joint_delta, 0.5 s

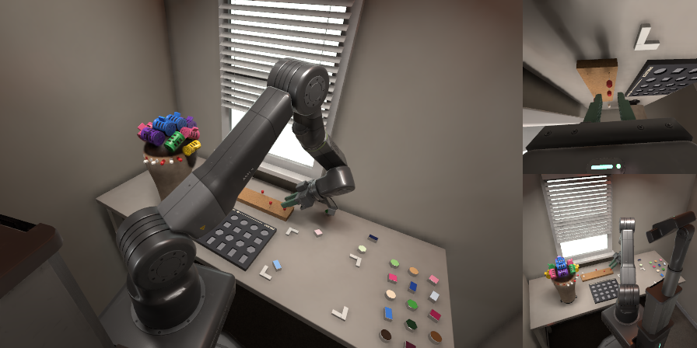R joints 35 59 72 43 78 44, 513 -200 78, 13 72 -68, -98 17 0, 28. Torso joints 433. Base. Camera -204 -259 672, 81 18 -56, 26 -96 6

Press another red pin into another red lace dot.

R499506504502492494500 B500500500
